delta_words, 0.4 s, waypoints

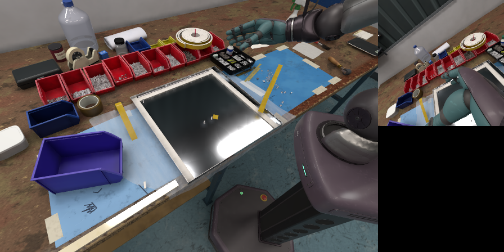R 159 279 556, -89 40 -22, -15 18 97, 96, tips 15 -12 123, 21 106 124, 4 106 125, -13 107 122, -28 104 102. Camera 680, 5 78 62, 100 -6 0

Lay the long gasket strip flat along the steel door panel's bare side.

R left 1 close 10i496500500m500456485r500458494l502476507
